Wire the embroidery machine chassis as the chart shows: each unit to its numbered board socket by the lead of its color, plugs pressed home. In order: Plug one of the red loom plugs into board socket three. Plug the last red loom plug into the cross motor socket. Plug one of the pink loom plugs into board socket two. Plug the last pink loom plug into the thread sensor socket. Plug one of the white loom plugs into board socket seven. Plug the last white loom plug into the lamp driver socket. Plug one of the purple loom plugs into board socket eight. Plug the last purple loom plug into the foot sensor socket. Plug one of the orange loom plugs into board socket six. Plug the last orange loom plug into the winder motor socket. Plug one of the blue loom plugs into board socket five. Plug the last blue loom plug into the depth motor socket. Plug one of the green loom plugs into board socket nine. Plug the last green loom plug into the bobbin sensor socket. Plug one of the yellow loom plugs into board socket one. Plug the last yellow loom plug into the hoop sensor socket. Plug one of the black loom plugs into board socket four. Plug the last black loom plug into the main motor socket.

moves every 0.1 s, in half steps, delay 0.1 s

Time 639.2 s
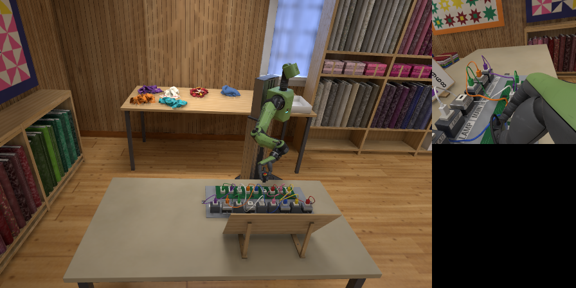C528 R580714553497574433400493497006t515532624i515560626m507545562r490543555e583695655

hold
hold
hold
hold
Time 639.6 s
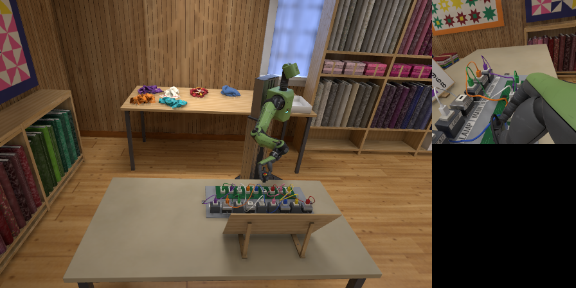C528 R580713553497574433400493497006t515532624i515560626m507545562r490543555e583695655

hold
hold
hold
hold
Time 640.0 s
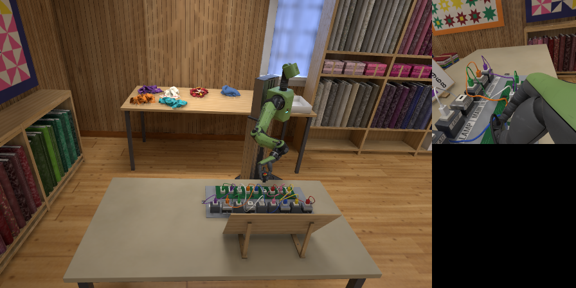C528 R580713553497574433400493497006t515532624i515560626m507545562r490543555e583695655

hold
hold
hold
hold
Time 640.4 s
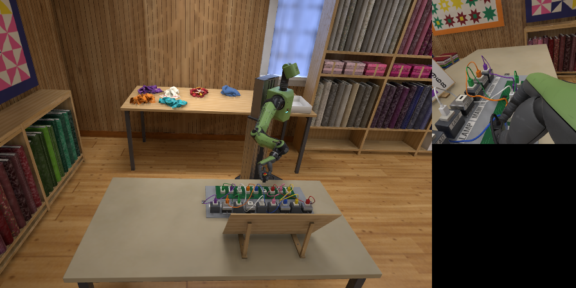C528 R580713553497574433400493497006t515532624i515560626m507545562r490543555e583695655

hold
hold
hold
hold
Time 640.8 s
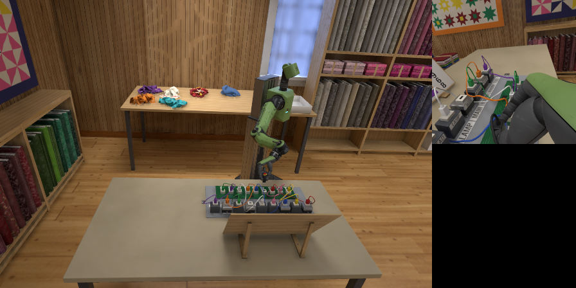C528 R580713553497574433400493497006t515532624i515560626m507545562r490543555e583695655

hold
Rt503512497
hold
hold
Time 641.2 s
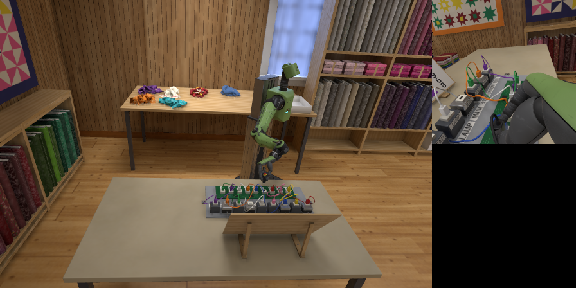C528 R580713553497574433400493497006t515532624i515560626m507545562r490543555e583695655

Rt501512497i503485495
hold
R503506506500502500500
R508520514500504500500
